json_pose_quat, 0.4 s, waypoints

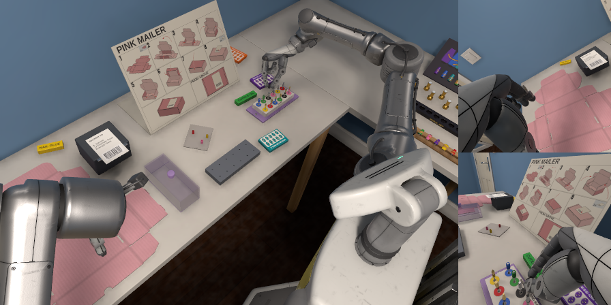R 552 -549 75, -20 51 -84, 89 45 6, 0, tips 17 41 134, 18 60 136, 7 49 67, -11 47 60. L 509 281 335, 0 0 -100, -100 0 0, 104, tips 9 10 133, 25 -112 135, 6 -113 135, -11 -113 131. Camera 143 417 977, 30 -54 -78, -82 -56 7
{"right": {"position": [0.552, -0.549, 0.075], "rotation": [0.227, -0.496, -0.820, -0.172], "gripper": 0.000, "thumb": [0.017, 0.041, 0.134], "index": [0.018, 0.060, 0.136], "middle": [0.007, 0.049, 0.067], "ring": [-0.011, 0.047, 0.060]}, "left": {"position": [0.509, 0.281, 0.335], "rotation": [0.000, -0.707, 0.707, 0.001], "gripper": 0.104, "thumb": [0.009, 0.010, 0.133], "index": [0.025, -0.112, 0.135], "middle": [0.006, -0.113, 0.135], "ring": [-0.011, -0.113, 0.131]}}

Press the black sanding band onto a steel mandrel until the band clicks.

{"right": {"position": [0.546, -0.542, 0.070], "thumb": [0.018, 0.049, 0.131], "index": [0.019, 0.052, 0.133], "ring": [-0.011, 0.046, 0.061]}}
